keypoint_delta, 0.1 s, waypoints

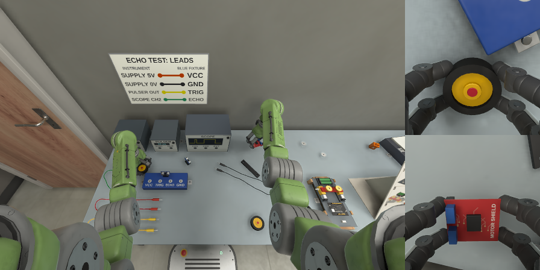R 300 720 510, 0 100 0, -94 0 -33, 47, tips 18 -31 146, 18 32 146, -18 32 147, -18 -31 146. L -321 775 381, 0 100 0, -50 0 -86, 36, tips 19 26 146, 18 -27 146, -18 -27 146, -18 27 146. Base. Head 0 52. Camera 1598, 0 79 62, 100 0 0

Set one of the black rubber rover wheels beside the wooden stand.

R501484490479500506517499492t500509498i500486497m500486497r500514497 L500470500507499512492499486t500487496i500519494m500519494r500480494 B500500500 E499500
